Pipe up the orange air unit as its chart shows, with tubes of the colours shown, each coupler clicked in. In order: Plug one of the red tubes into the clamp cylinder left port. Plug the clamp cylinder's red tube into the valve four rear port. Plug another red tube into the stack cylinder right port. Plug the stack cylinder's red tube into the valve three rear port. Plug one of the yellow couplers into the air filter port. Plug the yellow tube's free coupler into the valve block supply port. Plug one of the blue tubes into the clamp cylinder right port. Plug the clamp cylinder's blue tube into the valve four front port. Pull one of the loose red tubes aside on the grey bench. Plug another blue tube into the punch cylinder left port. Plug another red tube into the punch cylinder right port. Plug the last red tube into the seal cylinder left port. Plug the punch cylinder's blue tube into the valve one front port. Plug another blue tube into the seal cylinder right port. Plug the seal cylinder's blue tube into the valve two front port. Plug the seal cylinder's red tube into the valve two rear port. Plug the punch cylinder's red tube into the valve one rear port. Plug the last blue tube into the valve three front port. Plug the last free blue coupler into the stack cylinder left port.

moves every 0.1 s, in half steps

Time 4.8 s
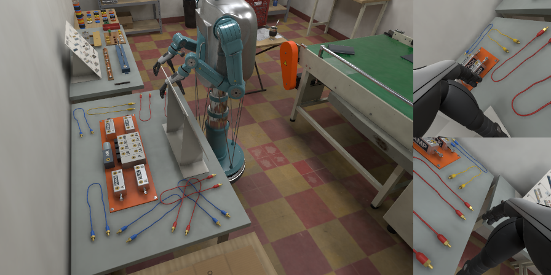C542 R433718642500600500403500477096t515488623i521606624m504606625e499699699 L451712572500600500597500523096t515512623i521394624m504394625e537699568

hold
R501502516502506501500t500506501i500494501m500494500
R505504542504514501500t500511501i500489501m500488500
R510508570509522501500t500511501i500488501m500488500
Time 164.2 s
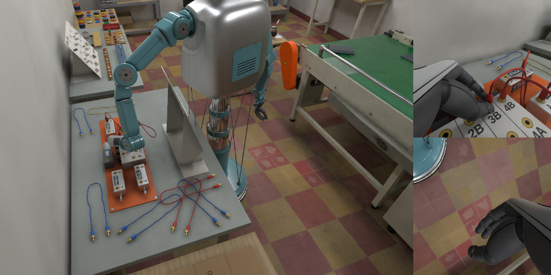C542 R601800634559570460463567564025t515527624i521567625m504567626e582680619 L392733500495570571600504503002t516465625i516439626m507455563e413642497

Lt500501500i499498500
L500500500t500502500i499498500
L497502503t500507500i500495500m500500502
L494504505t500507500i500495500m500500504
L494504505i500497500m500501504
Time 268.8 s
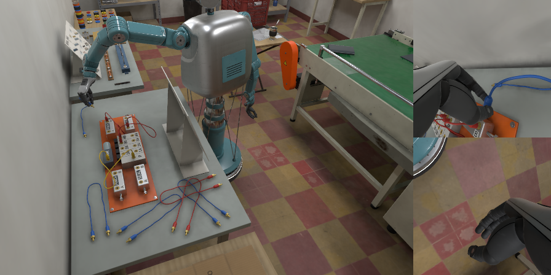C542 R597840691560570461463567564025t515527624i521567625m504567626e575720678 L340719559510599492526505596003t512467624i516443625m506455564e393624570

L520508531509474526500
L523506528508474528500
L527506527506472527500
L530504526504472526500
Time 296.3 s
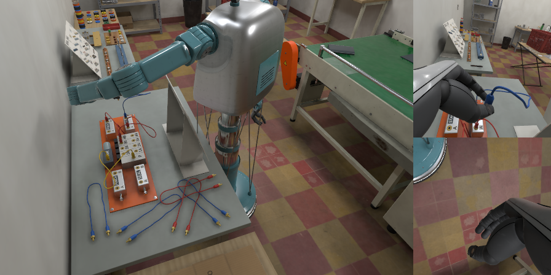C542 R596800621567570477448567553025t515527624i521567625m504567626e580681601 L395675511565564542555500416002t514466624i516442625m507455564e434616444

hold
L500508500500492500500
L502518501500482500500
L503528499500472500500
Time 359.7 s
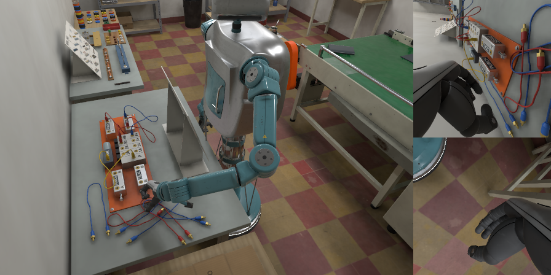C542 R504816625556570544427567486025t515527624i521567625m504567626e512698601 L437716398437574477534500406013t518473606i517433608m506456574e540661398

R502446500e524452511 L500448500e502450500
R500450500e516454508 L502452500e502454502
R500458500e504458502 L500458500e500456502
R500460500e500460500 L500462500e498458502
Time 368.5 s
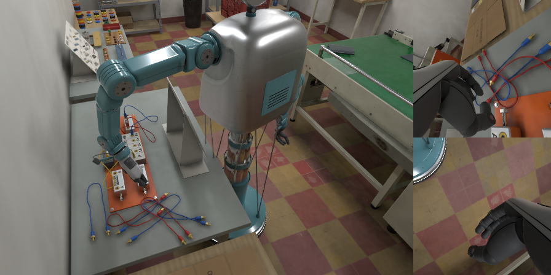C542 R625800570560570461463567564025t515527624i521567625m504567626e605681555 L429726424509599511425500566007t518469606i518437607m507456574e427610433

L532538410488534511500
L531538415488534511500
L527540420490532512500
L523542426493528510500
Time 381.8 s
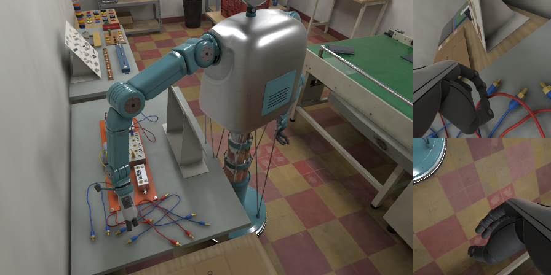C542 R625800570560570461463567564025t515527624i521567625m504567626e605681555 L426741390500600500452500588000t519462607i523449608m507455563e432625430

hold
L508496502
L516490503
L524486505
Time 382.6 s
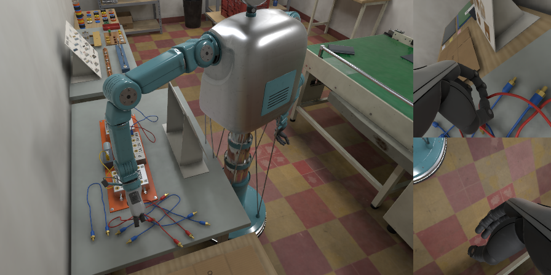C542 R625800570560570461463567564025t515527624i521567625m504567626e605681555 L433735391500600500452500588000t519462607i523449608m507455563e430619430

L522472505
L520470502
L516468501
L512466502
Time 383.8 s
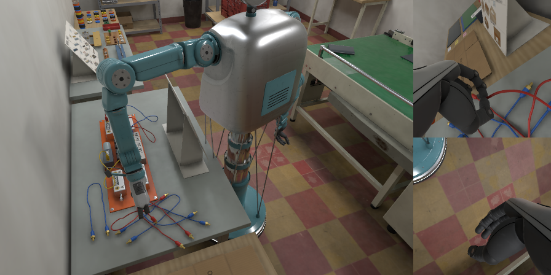C542 R625800570560570461463567564025t515527624i521567625m504567626e605681555 L438723392500600500452500588000t519462607i523449608m507455563e427606433

hold
hold
hold
hold
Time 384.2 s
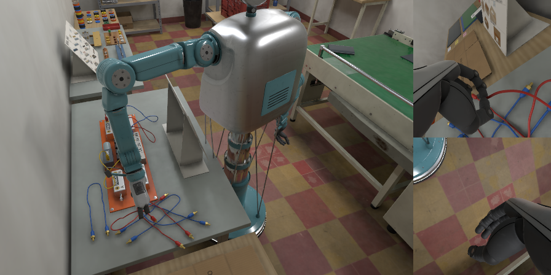C542 R625800570560570461463567564025t515527624i521567625m504567626e605681555 L438723392500600500452500588000t519462607i523449608m507455563e427606433

hold
hold
hold
hold
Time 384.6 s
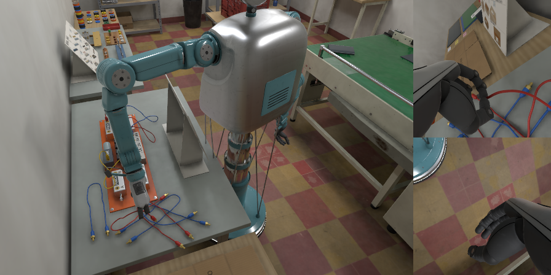C542 R625800570560570461463567564025t515527624i521567625m504567626e605681555 L438723392500600500452500588000t519462607i523449608m507455563e427606433

hold
hold
hold
hold
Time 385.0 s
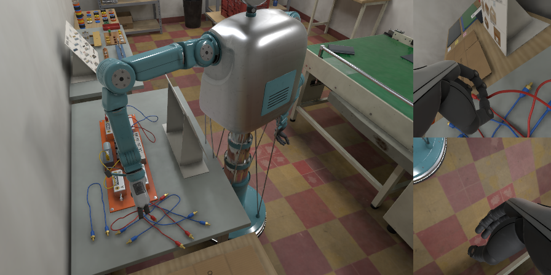C542 R625800570560570461463567564025t515527624i521567625m504567626e605681555 L438723392500600500452500588000t519462607i523449608m507455563e427606433

hold
hold
hold
hold
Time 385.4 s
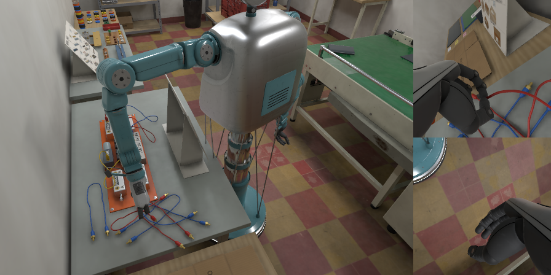C542 R625800570560570461463567564025t515527624i521567625m504567626e605681555 L438723392500600500452500588000t519462607i523449608m507455563e427606433

hold
hold
hold
hold
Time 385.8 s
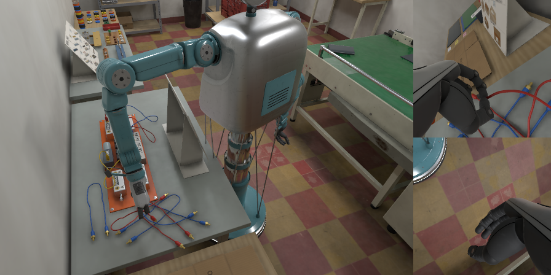C542 R625800570560570461463567564025t515527624i521567625m504567626e605681555 L438723392500600500452500588000t519462607i523449608m507455563e427606433

hold
hold
hold
hold
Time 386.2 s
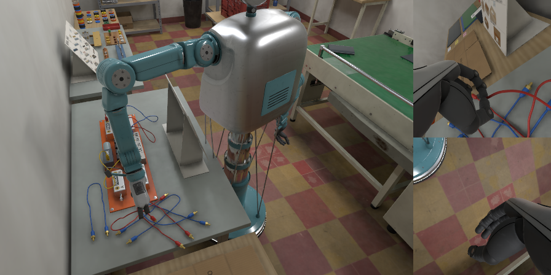C542 R625800570560570461463567564025t515527624i521567625m504567626e605681555 L438723392500600500452500588000t519462607i523449608m507455563e427606433

hold
hold
hold
hold
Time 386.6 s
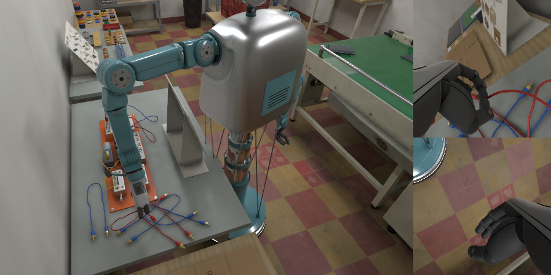C542 R625800570560570461463567564025t515527624i521567625m504567626e605681555 L438723392500600500452500588000t519462607i523449608m507455563e427606433

hold
hold
hold
hold
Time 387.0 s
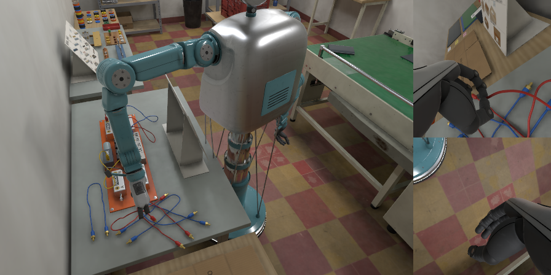C542 R625800570560570461463567564025t515527624i521567625m504567626e605681555 L438723392500600500452500588000t519462607i523449608m507455563e427606433

hold
hold
hold
hold
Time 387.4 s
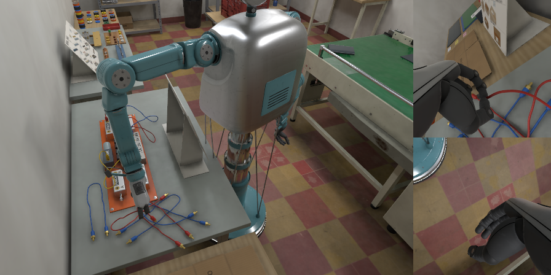C542 R625800570560570461463567564025t515527624i521567625m504567626e605681555 L438723392500600500452500588000t519462607i523449608m507455563e427606433

hold
hold
hold
hold
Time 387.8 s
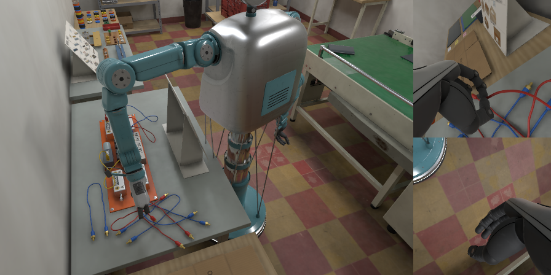C542 R625800570560570461463567564025t515527624i521567625m504567626e605681555 L438723392500600500452500588000t519462607i523449608m507455563e427606433

hold
hold
hold
hold
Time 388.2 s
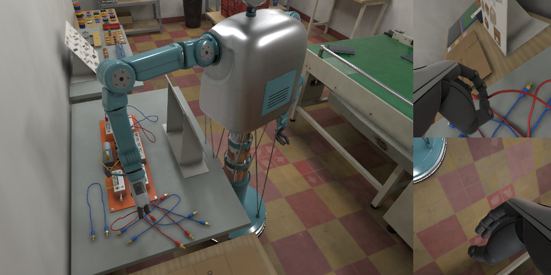C542 R625800570560570461463567564025t515527624i521567625m504567626e605681555 L438723392500600500452500588000t519462607i523449608m507455563e427606433

hold
hold
hold
hold
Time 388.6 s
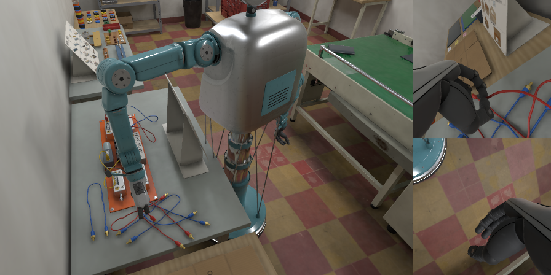C542 R625800570560570461463567564025t515527624i521567625m504567626e605681555 L438723392500600500452500588000t519462607i523449608m507455563e427606433

hold
hold
hold
hold
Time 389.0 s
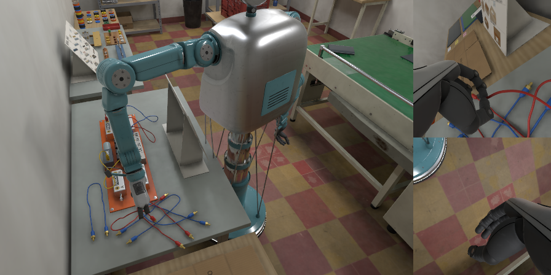C542 R625800570560570461463567564025t515527624i521567625m504567626e605681555 L438723392500600500452500588000t519462607i523449608m507455563e427606433

hold
hold
hold
hold
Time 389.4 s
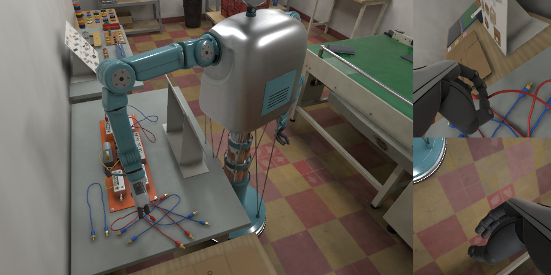C542 R625800570560570461463567564025t515527624i521567625m504567626e605681555 L438723392500600500452500588000t519462607i523449608m507455563e427606433

hold
hold
hold
hold
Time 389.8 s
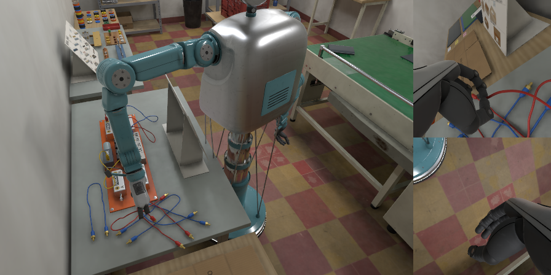C542 R625800570560570461463567564025t515527624i521567625m504567626e605681555 L438723392500600500452500588000t519462607i523449608m507455563e427606433

hold
hold
hold
hold
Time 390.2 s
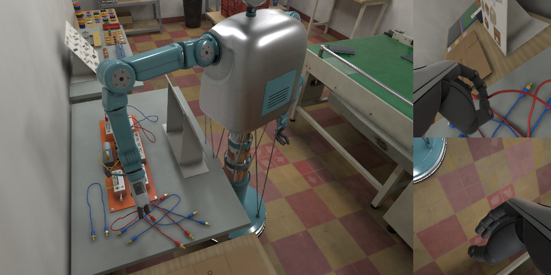C542 R625800570560570461463567564025t515527624i521567625m504567626e605681555 L438723392500600500452500588000t519462607i523449608m507455563e427606433

hold
hold
hold
L502502488500506500500
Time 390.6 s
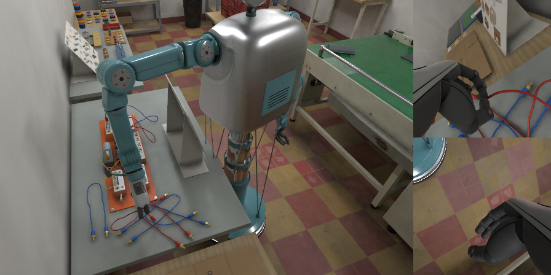C542 R625800570560570461463567564025t515527624i521567625m504567626e605681555 L438723392500600500453500588000t519462607i523449608m507455563e427606433

L504504474500514500500
L508506461500520500500
L509506452500524500500
L509512450500524500500
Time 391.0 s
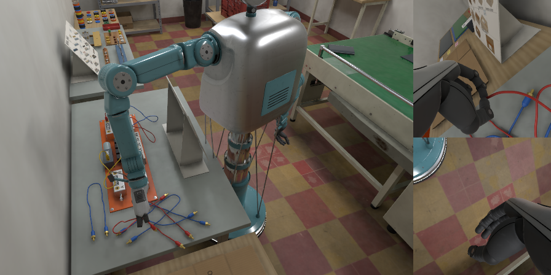C542 R625800570560570461463567564025t515527624i521567625m504567626e605681555 L440724383500600500466500594000t519462606i523449608m507455563e428609432

L510518453500522500500
L507524456499520502500
L506526460499518502500
L500534479500516500500
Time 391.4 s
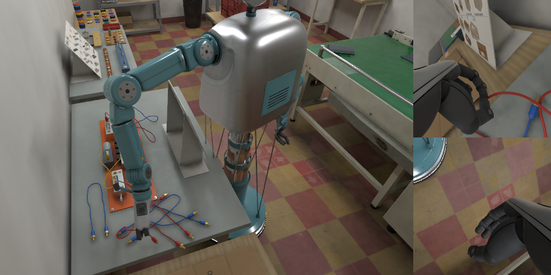C542 R625800570560570461463567564025t515527624i521567625m504567626e605681555 L441730375500600500480500598000t519462606i523449608m507455563e431616429

L494542500500514500500
L486544519500518500500
L483540528500522500500
L478536531499522502500
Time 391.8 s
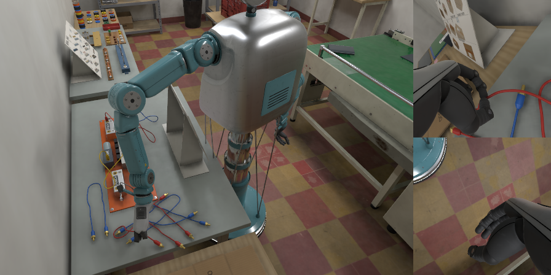C542 R625800570560570461463567564025t515527624i521567625m504567626e605681555 L439738378500600500493500600000t519462606i523449608m507455563e434623428

L476536530499522502500
L476536530500520500500
L474534530500518500500
L480526523500516500500
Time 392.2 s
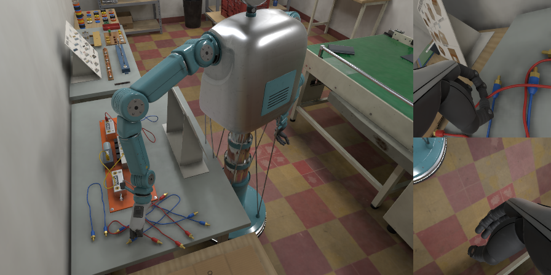C542 R625800570560570461463567564025t515527624i521567625m504567626e605681555 L433746384500600500507500600000t519462606i523449608m507455563e435629428

L486518517499512502500
L493508508
hold
hold
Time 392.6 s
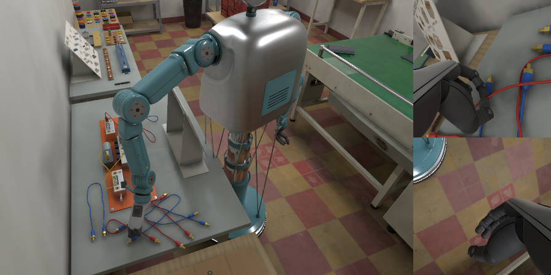C542 R625800570560570461463567564025t515527624i521567625m504567626e605681555 L432747386499600500511500599000t519462606i523449608m507455563e436630428

L500500500
hold
hold
hold
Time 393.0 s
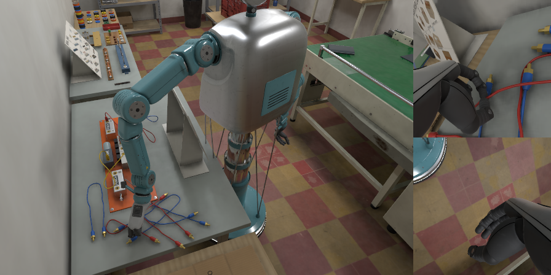C542 R625800570560570461463567564025t515527624i521567625m504567626e605681555 L432747386499600500511500599000t519462606i523449608m507455563e436630428

hold
hold
hold
hold
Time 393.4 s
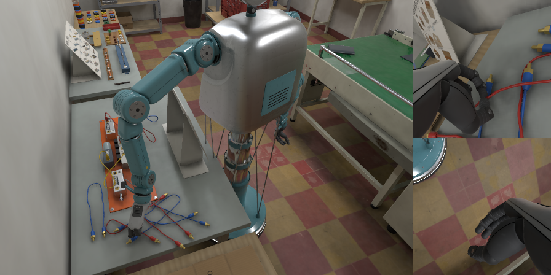C542 R625800570560570461463567564025t515527624i521567625m504567626e605681555 L432747386499600500511500599000t519462606i523449608m507455563e436630428

hold
hold
hold
hold
hold
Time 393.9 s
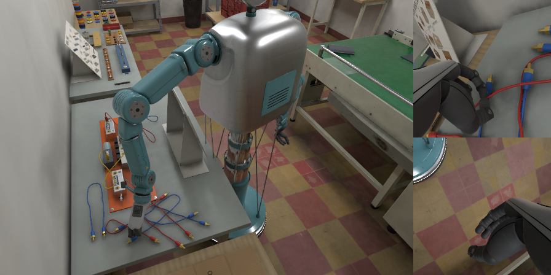C542 R625800570560570461463567564025t515527624i521567625m504567626e605681555 L432747386499600500511500599000t519462606i523449608m507455563e436630428

hold
hold
hold
hold
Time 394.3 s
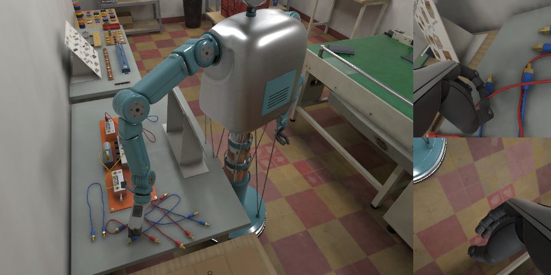C542 R625800570560570461463567564025t515527624i521567625m504567626e605681555 L432747386499600500511500599000t519462606i523449608m507455563e436630428

hold
hold
hold
hold
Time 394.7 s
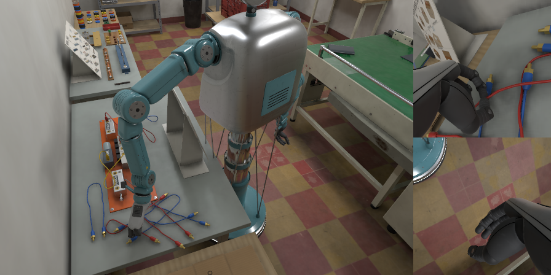C542 R625800570560570461463567564025t515527624i521567625m504567626e605681555 L432747386499600500511500599000t519462606i523449608m507455563e436630428

hold
hold
hold
hold
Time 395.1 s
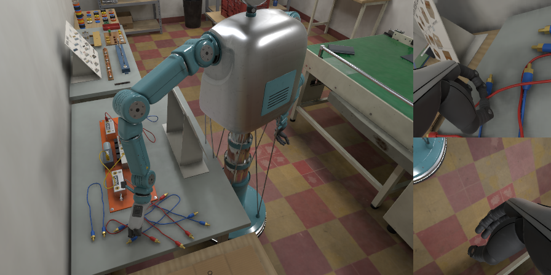C542 R625800570560570461463567564025t515527624i521567625m504567626e605681555 L432747386499600500511500599000t519462606i523449608m507455563e436630428

hold
hold
Lt499495497i498504497
Lt499501499i497498499m500501504
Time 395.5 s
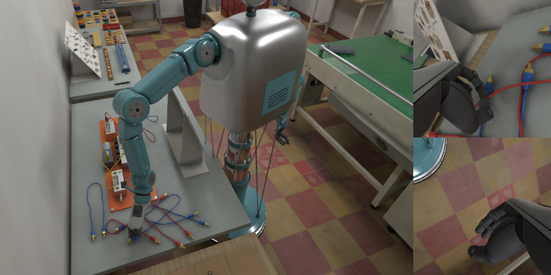C542 R625800570560570461463567564025t515527624i521567625m504567626e605681555 L432747386499600500511500599000t519462606i521449608m507455563e436630428

Lt499508500i497489500m500501509
Lt499511500i497485500m499499508
Lt499511501i497486500m499500506
Lt499506500i498493500m500500504
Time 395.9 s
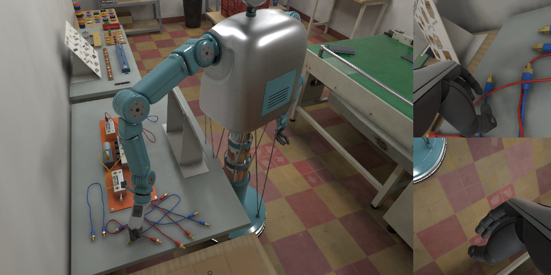C542 R625800570560570461463567564025t515527624i521567625m504567626e605681555 L432747386499600500511500599013t517473606i517433608m506456573e436630428

Lt500502500m500500502
Lm500500501
hold
hold
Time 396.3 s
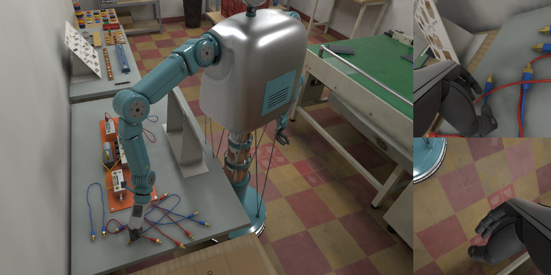C542 R625800570560570461463567564025t515527624i521567625m504567626e605681555 L432747386499600500511500599014t517474606i517433608m506456574e436630428

L500496500
L500490500
L500476500
L500456500
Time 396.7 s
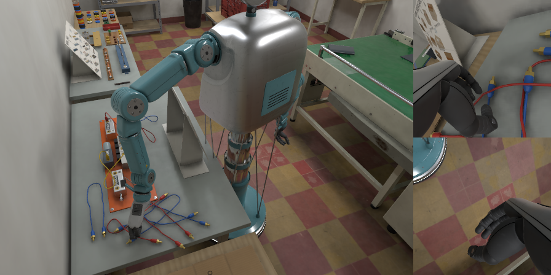C542 R625800570560570461463567564025t515527624i521567625m504567626e605681555 L432744386499600500511500599014t517474606i517433608m506456574e435628428

L500438500
L500424500
L500428500501500498500
L500444500
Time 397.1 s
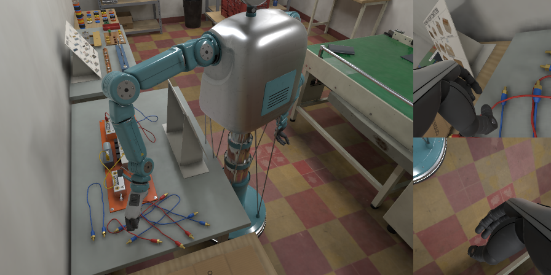C542 R625800570560570461463567564025t515527624i521567625m504567626e605681555 L432729386500600500511500599014t517474606i517433608m506456574e430615430

L500466500
L500486500
hold
hold
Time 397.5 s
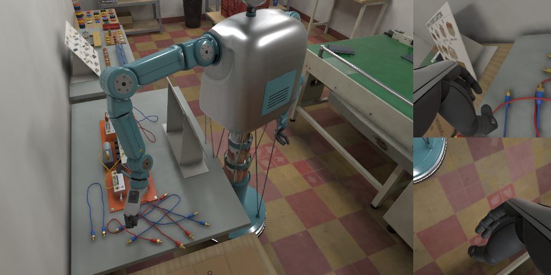C542 R625800570560570461463567564025t515527624i521567625m504567626e605681555 L432726386500600500511500599014t517474606i517433608m506456574e429611431

L500500500
hold
hold
hold
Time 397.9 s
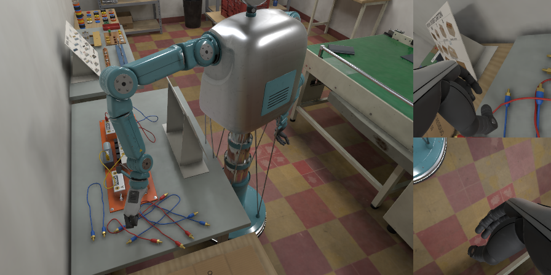C542 R625800570560570461463567564025t515527624i521567625m504567626e605681555 L432726386500600500511500599014t517474606i517433608m506456574e429611431

Lt500503505i499496507
Lt500513515i497483516
Lt501527517i497470515
Lt499530511i500472508
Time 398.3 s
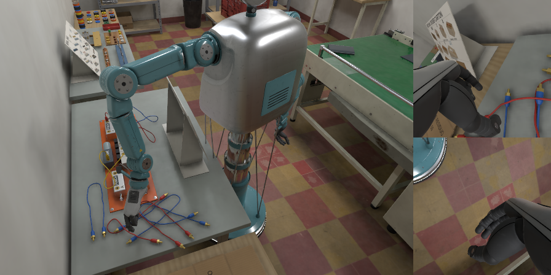C542 R625800570560570461463567564025t515527624i521567625m504567626e605681555 L432726386500600500511500599046t518493623i514407625m506456574e429611431

Lt499525502
Lt497513499i501492499
Lt498506499
hold
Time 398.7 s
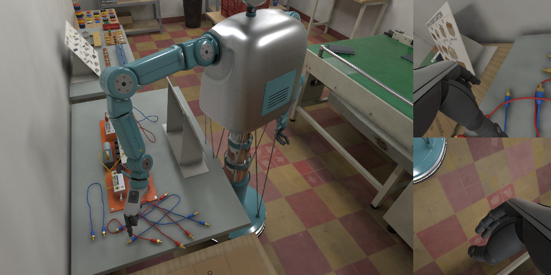C542 R625800570560570461463567564025t515527624i521567625m504567626e605681555 L432726386500600500511500599070t515512623i515396624m506456574e429611431

hold
hold
E500501
E500509
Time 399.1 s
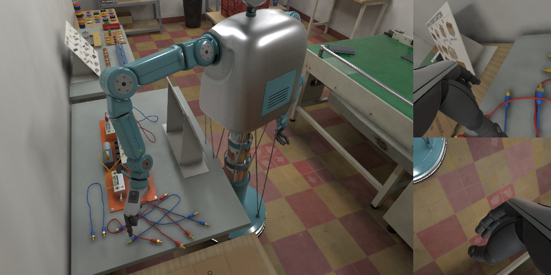C542 R625800570560570461463567564025t515527624i521567625m504567626e605681555 L432726386500600500511500599070t515512623i515396624m506456574e429611431

E500518
E500518
hold
hold
